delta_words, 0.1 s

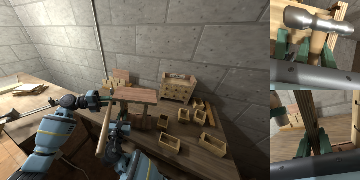R -65 391 350, 12 -1 99, 99 2 -12, 18. L -111 313 355, 99 4 10, 4 -100 0, 24. Base. Head -4 35. Camera 1330, 0 57 82, 100 0 0

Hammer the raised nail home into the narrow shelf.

R down 7 near 1 tipaway 0 close 17 L up 5 tipright 1 close 24 B500500500 E501500
